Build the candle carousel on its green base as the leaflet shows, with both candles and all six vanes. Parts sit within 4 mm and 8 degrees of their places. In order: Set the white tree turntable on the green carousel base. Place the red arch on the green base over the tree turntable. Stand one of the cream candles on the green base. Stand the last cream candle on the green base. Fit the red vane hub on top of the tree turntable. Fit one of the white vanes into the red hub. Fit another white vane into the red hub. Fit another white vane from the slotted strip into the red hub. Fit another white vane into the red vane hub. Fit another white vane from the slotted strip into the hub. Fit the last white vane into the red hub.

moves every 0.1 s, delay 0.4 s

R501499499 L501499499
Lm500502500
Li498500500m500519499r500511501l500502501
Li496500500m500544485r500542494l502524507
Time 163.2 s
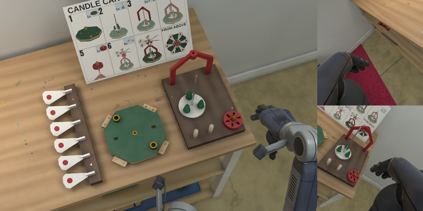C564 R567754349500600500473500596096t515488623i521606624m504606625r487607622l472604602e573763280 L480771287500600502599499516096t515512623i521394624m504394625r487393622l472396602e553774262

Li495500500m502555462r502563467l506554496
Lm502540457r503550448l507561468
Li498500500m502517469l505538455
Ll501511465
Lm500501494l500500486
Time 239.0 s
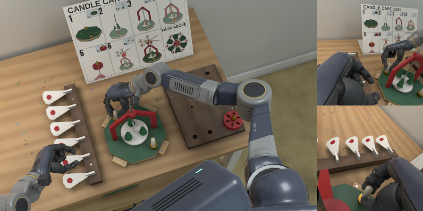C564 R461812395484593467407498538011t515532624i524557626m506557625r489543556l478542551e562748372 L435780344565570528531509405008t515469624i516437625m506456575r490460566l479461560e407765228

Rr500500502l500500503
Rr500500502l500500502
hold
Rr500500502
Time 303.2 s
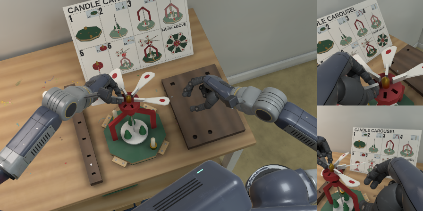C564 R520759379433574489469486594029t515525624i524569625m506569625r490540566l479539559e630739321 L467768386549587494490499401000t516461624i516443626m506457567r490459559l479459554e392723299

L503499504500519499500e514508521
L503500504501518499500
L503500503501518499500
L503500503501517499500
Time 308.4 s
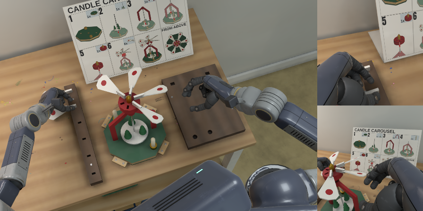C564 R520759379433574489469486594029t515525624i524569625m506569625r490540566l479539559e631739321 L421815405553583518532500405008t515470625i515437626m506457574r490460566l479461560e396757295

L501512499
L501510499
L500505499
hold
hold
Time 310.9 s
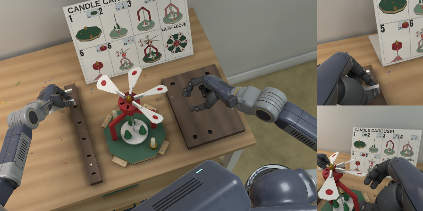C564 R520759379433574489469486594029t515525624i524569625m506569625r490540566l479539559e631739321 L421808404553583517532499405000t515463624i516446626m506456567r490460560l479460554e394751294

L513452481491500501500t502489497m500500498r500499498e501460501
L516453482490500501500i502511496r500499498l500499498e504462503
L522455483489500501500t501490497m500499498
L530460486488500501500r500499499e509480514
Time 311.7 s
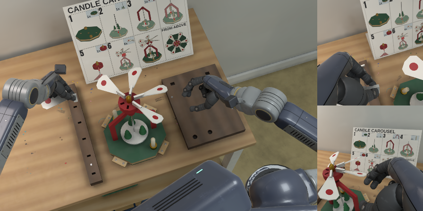C564 R520759379433574489469486594029t515525624i524569625m506569625r490540566l479539559e630739321 L434766388548588494535475410000t515462625i517446626m506455563r490458557l478458551e391715292

L548502502489500502500t501491497i501509497e528494536
L537508502492500501500t502490497i502510497e523499528
L523513501t501493498i501508498m500501501
L511513500t501495498i501507498m500501502r500501502l501501502
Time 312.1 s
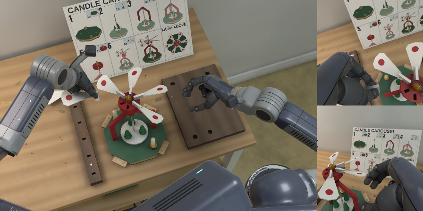C564 R520759379433574489469486594029t515525624i524569625m506569625r490540566l479539559e630739322 L450758385545587479537461416000t515462625i516446626m506455563r490457556l478458551e398709304

L503507499m500501503
Lt502493498i501506498m500501503r500501503l500501502
Li501504499l500500502
hold
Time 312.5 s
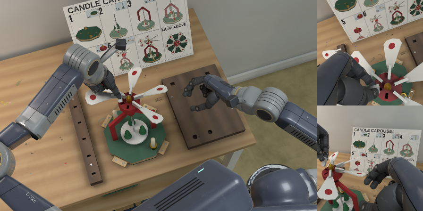C564 R521759379433574489469486594029t515525624i524569625m506569625r490540566l479539559e630739321 L467762386543585469538452421000t515462625i516446626m506455564r490457557l478458551e407708316

L500501499500497502500
L499503499500492505500
L499503499500491506500
L500503499
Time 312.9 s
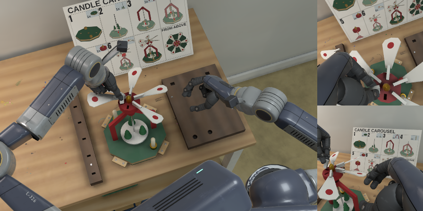C564 R520759379433574489469486594029t515525624i524569625m506569625r490540566l479539559e630739321 L468763386543585470538452421000t516464625i517447626m506456567r490458560l478459554e408709317

hold
L500501499
L500501500
L500501501
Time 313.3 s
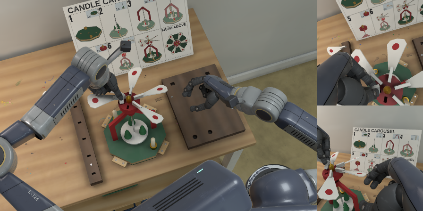C564 R520759379433574489469486594029t515525624i524569625m506569625r490540566l479539559e630739321 L467764387541587473548455425000t516463625i517446626m506456567r490458560l478459555e409707318

L500500499504500499500
L499499495511501498500
L498499492516501497500e480498477
L498499490518501496500
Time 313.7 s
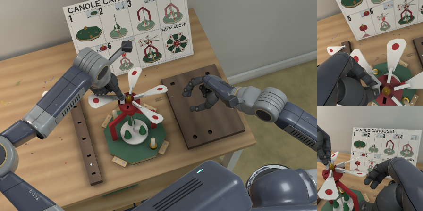C564 R520759379433574489469486594029t515525624i524569625m506569625r490540566l479539559e630739321 L468765387541587473548455425000t516463625i517446626m506456567r490458560l478459555e410707318

L498500491518500497500
L499501492517499498500
L500502492514498498500e486515485
L500502493512498499500e488518489
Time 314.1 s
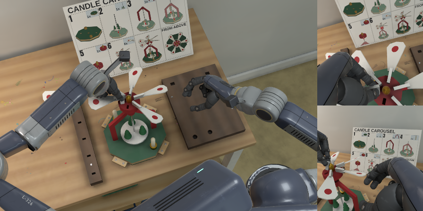C564 R520759379433574489469486594029t515525624i524569625m506569625r490540566l479539559e630739321 L468765386543589485546464419000t516463625i517446626m506456567r490458560l478459555e405707313

L500502495509498499500
hold
hold
hold
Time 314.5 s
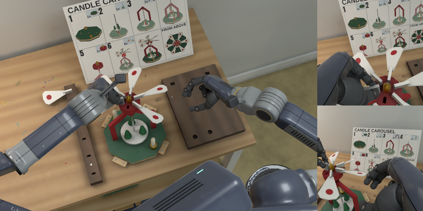C564 R520759379433574489469486594029t515525624i524569625m506569625r490540566l479539559e630739321 L468766384546588510546485413000t516463625i517446626m506456567r490458560l478459555e397710304

L500501498501500501500
L500503497503500502500
L501504497504500503500
L501504497504502503500
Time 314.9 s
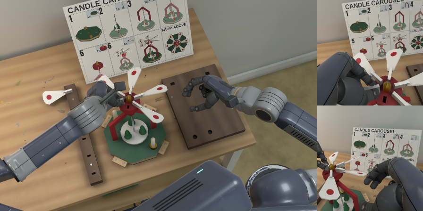C564 R520759379433574489469486594029t515525624i524569625m506569625r490540566l479539559e630739321 L468766383547587516547490412000t516463625i517446626m506456567r490458560l478459555e396712302

L500501499502508501500
L498499502501514500500e495503491
L498499504501516499500
L498499504501517499500
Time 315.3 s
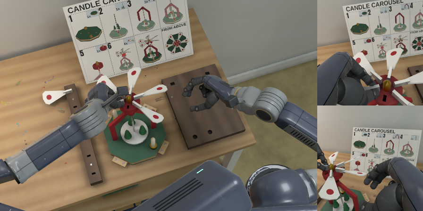C564 R520759379433574489469486594029t515525624i524569625m506569625r490540566l479539559e630739321 L468767383544588519547496412000t516463625i517446626m506456567r490458560l478459555e396713302

L498499504501517499500
L499499504501517498500e497512498
L500500504500517498500e499515502
L500500504501517499500
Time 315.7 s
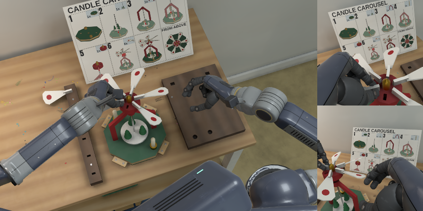C564 R520759379433574489469486594029t515525624i524569625m506569625r490540566l479539559e630739321 L468768384547588511529497404000t516463625i517446626m506456567r490458560l478459555e394715299

L501500504501517500500
L501499504501517499500
L501499504501517499500
L501500504501517499500
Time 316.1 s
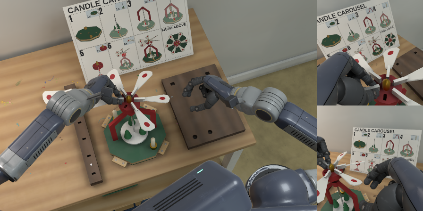C564 R520759379433574489469486594029t515525624i524569625m506569625r490540566l479539559e630739321 L467768386550586499503497400000t516463625i517446626m506456567r490458560l478459555e392720298

L502500503501517499500
L503500503501517499500e511510517
L503500503500517499500
L503499503500517499500
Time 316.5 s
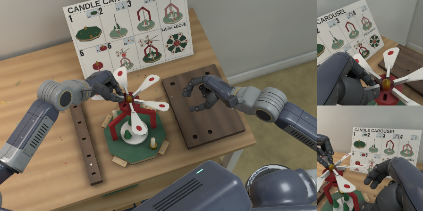C564 R520759379433574489469486594029t515525624i524569625m506569625r490540566l479539559e630739321 L468768388550586487478498402000t516463625i517446626m506456567r490458560l478459555e394730302

L503500503501517499500
L503500503501515499500
L502500501501509500500
L500500499500503500500t501495499i500504499m500500501
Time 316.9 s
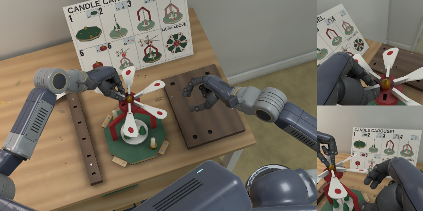C564 R520759379433574489469486594029t515525624i524569625m506569625r490540566l479539559e630739321 L469768389546585475454499411000t516463625i517446626m506456567r490458560l478459555e398736308

L499500498500501500500t500498500i500501500
Lt500501500i500499500m500500499
Lt500502499i500498500m500500499
Lt500503499i500496500
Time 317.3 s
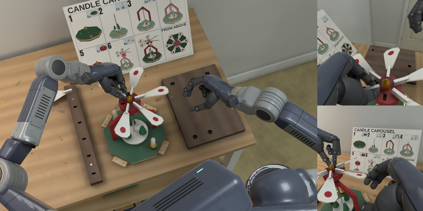C564 R520759379433574489469486594029t515525624i524569625m506569625r490540566l479539559e630739321 L470768390542585468439501421000t516463625i517446626m506456567r490458560l478459555e404738315

Lt500504499i499494500
Lt500505500i498486500m500500504r500500502l500500502
Lt499504500i498489500m500500505r500502503
Lt499500500i499496498m500500506r500501504
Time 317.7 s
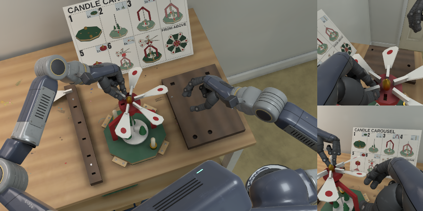C564 R520759379433574489469486594029t515525624i524569625m506569625r490540566l479539559e630739321 L470768390542585467438501421000t516465625i517447626m506456567r490458560l478459555e404738315

Li500501499m500500502r500501503l500500502
Lm500500502
Li500501500r500500502
Ll500501501
